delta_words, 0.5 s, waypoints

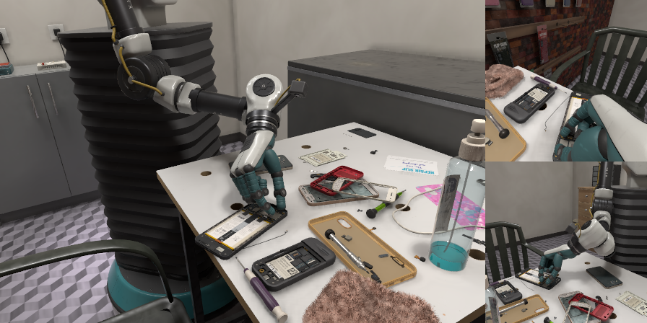R 39 326 521, 36 84 -41, -73 -2 -69, 4, tips 15 33 124, 16 60 125, 6 44 74, -10 40 66, -21 39 59. Camera 353, -2 42 91, 100 5 0

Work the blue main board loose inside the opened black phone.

R right 1 down 12 ccw 2t500500500i500501500m500500500r500500500l501500499
